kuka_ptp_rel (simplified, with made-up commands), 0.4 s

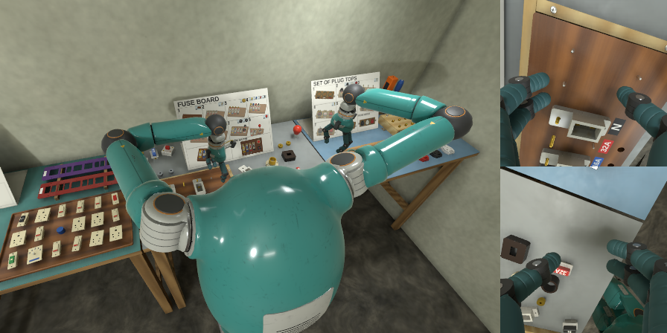R joints 73 115 -70 123 -74 78 3, 304 -446 172, 1 -1 -100, -93 -38 0, 47, tips 0 -33 145, 12 32 147, -12 32 147. L joints 87 39 -74 111 -94 88 -78, 370 35 90, 0 1 -100, -97 -23 0, 70, tips 0 44 145, 12 -43 146, -12 -43 147. Torso joints 485. Base. Camera -309 201 856, 63 -28 -72, -35 -93 6

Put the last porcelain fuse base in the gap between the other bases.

R: PTP_REL {A1 0.02, A2 -0.03, A3 0.03, A4 0.03, A5 -0.01, A6 0.04, A7 0.07}
R: GRIP(47.5)
L: PTP_REL {A1 4.21, A2 -17.96, A3 -1.17, A4 -18.48, A5 -0.84, A6 0.00, A7 5.58}
L: GRIP(69.6)
